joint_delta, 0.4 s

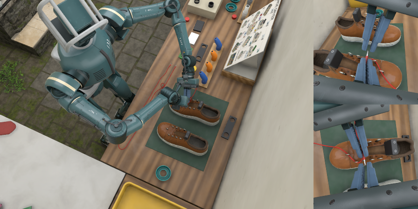R joints 92 15 -102 87 -101 55 -22, 529 53 131, 30 33 -90, 93 9 35, 8. L joints 89 47 -112 96 -51 21 -78, 531 94 113, 30 -73 -61, -93 -9 -35, 4. Torso joints 400. Base. Camera 676 -530 1392, -20 38 -90, 90 43 -2

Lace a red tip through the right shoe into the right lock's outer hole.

R485564497575401421560501 L612453378515458469592497 T499 B500500500
